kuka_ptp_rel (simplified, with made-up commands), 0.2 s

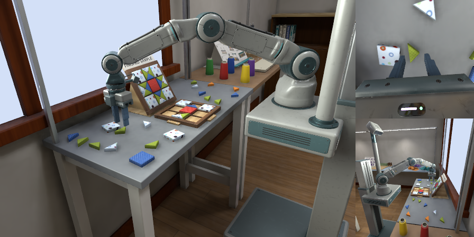R joints -43 62 2 50 -2 68 137, 555 482 891, -1 0 -100, -100 4 1, 43. Torso joints 516. Base. Camera -170 1061 1300, 56 -72 -41, -80 -60 -4

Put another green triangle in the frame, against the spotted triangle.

PTP_REL {A1 -0.03, A2 0.47, A3 -0.03, A4 -0.46, A5 0.01, A6 0.00, A7 0.00}
